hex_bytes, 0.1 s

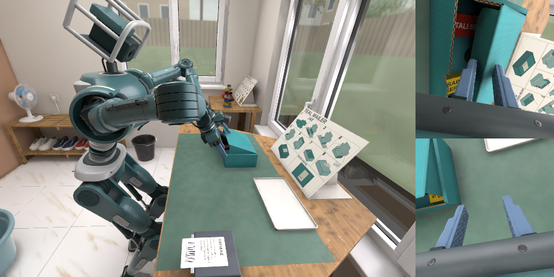R 78 397 690, 51 85 9, 7 6 -100, 50. L 117 429 942, 68 73 7, 73 -69 6, 23. Base. Camera 1329, 1 44 90, 100 -3 0

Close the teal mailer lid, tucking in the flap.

8008008008008008008B47FF7F08087DE806803CCB800800800
